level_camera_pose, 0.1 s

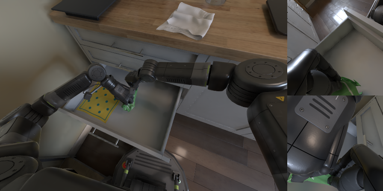R -93 528 329, 0 100 0, -83 0 56, 0, tips 14 36 125, 20 50 125, 4 51 127, -13 47 122, -28 49 109. L -131 529 231, 0 100 1, -89 0 46, 0, tips 13 -36 126, 17 -50 125, 3 -51 126, -13 -47 121, -27 -49 109. Base. Head 14 46. Camera 1153, -6 88 46, 100 7 0
R477632332500600500417500556000t500500500i500500500m500500500r500500500l500500500 L467632308500600501411500546000t500500500i500500500m500500500r500500500l500500500 B500500500 E500500

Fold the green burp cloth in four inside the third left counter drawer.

R472632334500600500417500556000t503526489i500486494m500492496r500501500 L462632310500600501411499546000t505472489i502514495m501507497r500501500l500499500
